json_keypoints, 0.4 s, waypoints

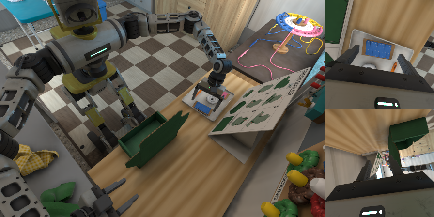R 570 -240 145, 4 84 -53, -100 4 -1, 50. L 514 280 42, 5 -27 -96, -99 -17 0, 110. Base. Camera 676 -243 687, -36 44 -82, 72 69 6
{"right": {"points": [565.0, -341.6, 208.8, 604.5, -241.6, 145.1, 534.9, -238.9, 144.4]}, "left": {"points": [507.9, 312.5, 157.9, 449.4, 269.3, 42.4, 577.6, 291.0, 42.5]}, "base": [0.0, 0.0, 0.000]}

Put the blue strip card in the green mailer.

{"right": {"points": [565.1, -341.7, 208.9, 604.5, -241.7, 145.2, 534.9, -239.0, 144.5]}, "left": {"points": [506.9, 308.2, 134.8, 449.2, 264.1, 19.3, 577.0, 287.7, 19.5]}}
